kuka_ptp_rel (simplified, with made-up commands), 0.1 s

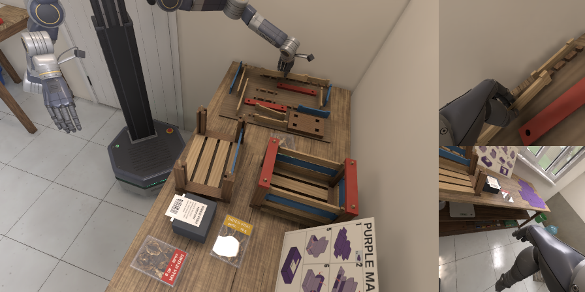R joints 82 28 -76 139 27 -103 18, 357 -234 194, 0 0 -100, 100 0 0, 96, tips 15 -12 123, 21 106 124, 4 106 125, -13 107 122, -28 104 102. L joints 82 77 -104 42 53 -77 105, 275 758 64, -1 1 -100, 67 -74 -1, 3, tips 16 -37 124, 21 -56 126, 4 -54 125, -12 -51 122, -28 -52 110. Torso joints 575. Base. Camera 1102 -83 826, -54 31 -78, 43 90 6

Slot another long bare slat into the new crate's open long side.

R: PTP_REL {A1 -0.08, A2 0.03, A3 0.04, A4 -0.03, A5 0.00, A6 0.00, A7 0.04}
L: PTP_REL {A1 2.65, A2 1.78, A3 0.12, A4 7.75, A5 -0.67, A6 -1.79, A7 0.40}
L: GRIP(0.0)
